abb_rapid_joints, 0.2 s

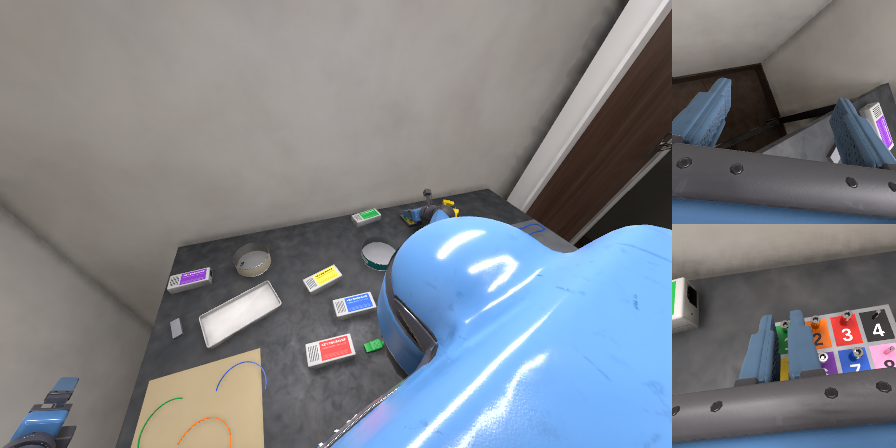R joints 74 47 45 47 -58 118, 410 -881 45, 74 -36 -57, -44 -90 0, 14. L joints 6 0 135 0 -80 -146, 549 263 130, 81 8 -58, 40 -80 45, 94. Torso joints 560. Base. Head -46 41. Camera 88 -61 694, 52 -54 -66, -72 -69 0
T_ROB_R: MoveAbsJ [74.3,46.8,44.5,46.7,-57.8,117.8], vmax, fine, tool0;
T_ROB_R: g_MoveTo 14.0;
T_ROB_L: MoveAbsJ [5.8,0.1,134.7,0.1,-80.1,-146.3], vmax, fine, tool0;
T_ROB_L: g_MoveTo 94.0;
Set_torso [559.9];
Set_base [0.0,0.0,0.0];
Set_head [-46.3,41.4];

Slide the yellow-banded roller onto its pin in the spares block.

T_ROB_R: MoveAbsJ [72.5,45.2,52.3,43.7,-63.7,118.9], vmax, fine, tool0;
T_ROB_L: MoveAbsJ [5.9,0.1,134.6,0.1,-80.0,-146.3], vmax, fine, tool0;
Set_head [-46.2,41.4];
